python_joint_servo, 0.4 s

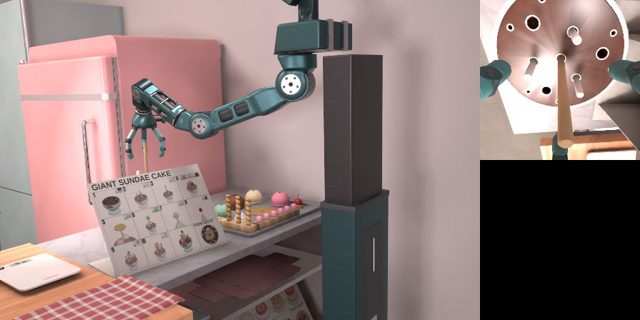R joints -17 63 63 -30 -99 -137, 663 124 301, -1 3 -100, -79 61 3, 105, tips 0 -61 153, 52 30 153, -53 31 153. Torso joints 751. Base. Camera -756 1314 563, 62 -76 -16, -78 -63 -4
arm.servo_j([-0.292, 1.095, 1.095, -0.524, -1.722, -2.395])
arm.gripper.move(0.105)
arm.move_thumb(0.000, -0.061, 0.153)
arm.move_index(0.052, 0.030, 0.153)
arm.move_middle(-0.053, 0.031, 0.153)
torso.move(0.751)
base.move(0.000, 0.000, 0.000)

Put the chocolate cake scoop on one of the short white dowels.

arm.servo_j([-0.291, 1.142, 1.092, -0.527, -1.760, -2.418])
arm.gripper.move(0.106)
arm.move_index(0.053, 0.030, 0.153)
